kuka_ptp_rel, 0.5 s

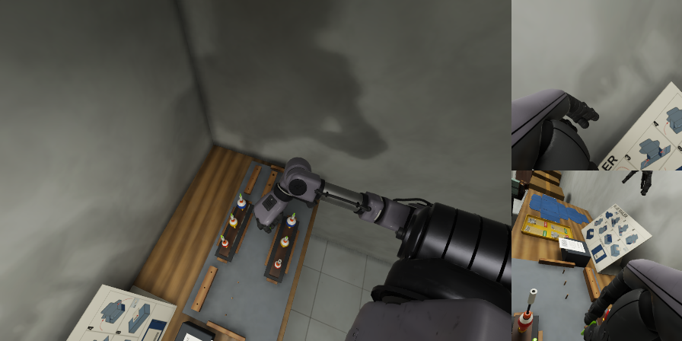R joints -20 35 123 70 -78 -51, 288 -256 232, -12 12 -98, 34 94 7, 0, tips 14 38 124, 21 52 126, 5 43 70, -11 40 62, -27 38 57. L joints 3 26 131 21 -94 17, 450 340 395, 0 0 -100, -100 0 0, 96, tips 15 12 123, 26 -105 124, 5 -106 125, -16 -106 122, -40 -102 103. Torso joints 751. Base. Head -54 60. Camera 199 -54 987, 29 -40 -87, -81 -58 0

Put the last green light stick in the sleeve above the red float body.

R: PTP_REL {A1 -4.48, A2 -9.98, A3 7.75, A4 -5.28, A5 -14.02, A6 -9.11}
L: PTP_REL {A1 0.00, A2 -0.16, A3 0.01, A4 -0.10, A5 -0.04, A6 -0.07}
